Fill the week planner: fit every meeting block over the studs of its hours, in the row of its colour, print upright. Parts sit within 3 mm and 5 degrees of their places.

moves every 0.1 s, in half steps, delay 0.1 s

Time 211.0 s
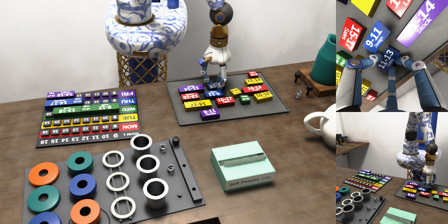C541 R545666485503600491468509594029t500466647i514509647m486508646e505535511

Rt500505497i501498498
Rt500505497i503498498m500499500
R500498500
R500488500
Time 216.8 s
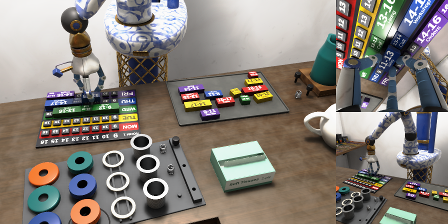C541 R439660461506600497488503599029t500467645i516509645m486509646e490545493

R497514500
R498510499
R500506500
R502504501
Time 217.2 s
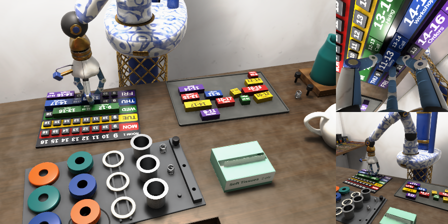C541 R439663461506600498488503599029t500467645i516509645m486509646e489547491

R500504500
hold
R500500500
hold
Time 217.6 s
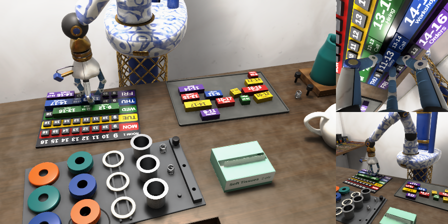C541 R439664462506600498488503599029t500467645i516509645m486510646e489547491

hold
Rt500498504i505503500m494504500
Rt500499504i506504499m494503499
Rt500500504i506503499m494503499
Rt500498502m494502499
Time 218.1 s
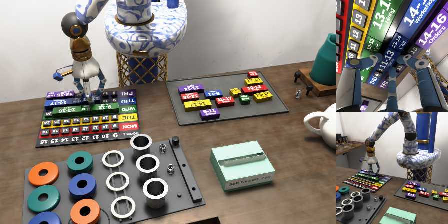C541 R439664462506600498488503599033t500468646i518510645m484511646e489547491

Rt500496501i500499501m499501501
Rt500494499i498499501m501500501
Rt500493497i497499501
Rt500493496i498499500m502499500
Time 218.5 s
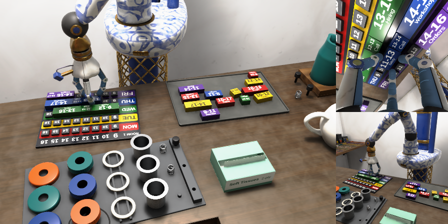C541 R439664462506600497488503599039t500468648i522512645m479514646e489547491

Rt500493497
Rt500494499
Rt500496503
Rt500497504
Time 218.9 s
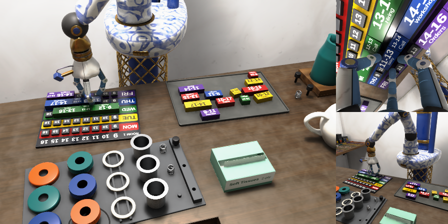C541 R439664462506600498488503599038t500465643i520511645m481513646e489547491

Rt500497504
R501494498
R501488498
R500482500
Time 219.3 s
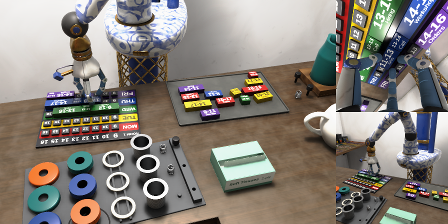C541 R439663462506600498488503599037t500465646i520511645m481513646e489546492

R500482500t500498501
R500486500
R498492499t500500501i500500501m500499501
R500496500
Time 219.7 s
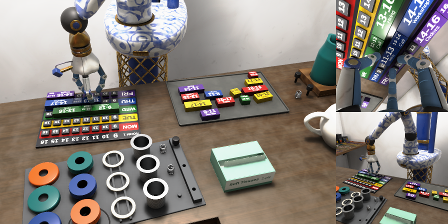C541 R439660462506600498488503599040t500462648i520511645m481513646e490544493

R500498500m499499500
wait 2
Rt500500498
Rt500501498
hold
Rt500501500
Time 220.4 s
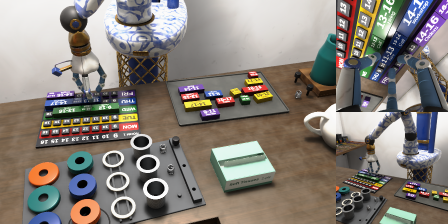C541 R439659461506600498488503599039t500464647i520511646m480512646e490544493

Rt500501500
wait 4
R500490500
R502480501
R507476501500496500500
R516476499500488500500
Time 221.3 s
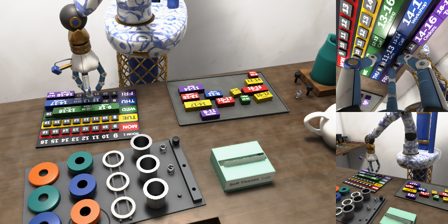C541 R439657462506600498488503599039t500464647i520511646m480512646e490543495

R546484500500466500500
R581494500499444502500e536480535
R607500500497426500500e542480543
R621500501498414499500
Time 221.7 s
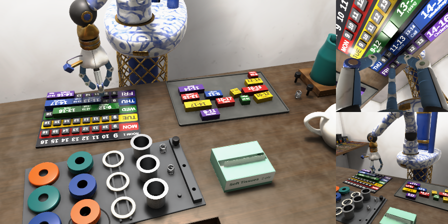C541 R450654461506600499464503593039t500464647i520511646m480512646e495539501

R627500500498410499500
R628500498498412499500
R627500500498412499500
R624500500500412497500
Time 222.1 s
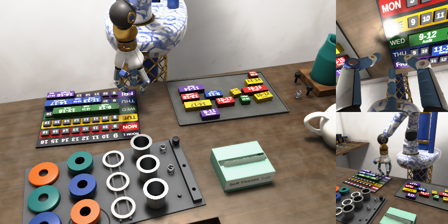C541 R477654461505600501413504549039t500464647i520511646m480512646e503535510

R627498500498412496500
R627500500498412496500
R627500500500412497500e533514513
R627500500501412496500e535518507
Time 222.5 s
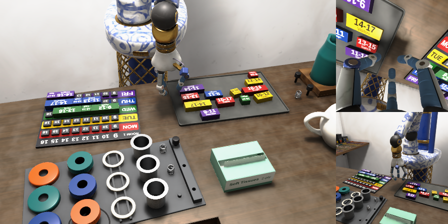C541 R506654460505600503402505483039t500464647i520511646m480512646e510534516

R627500500501412496500e532522502
R625500499501412496500e530526498
R627504500501412496500e533534493
R624508500501414496500e534542489
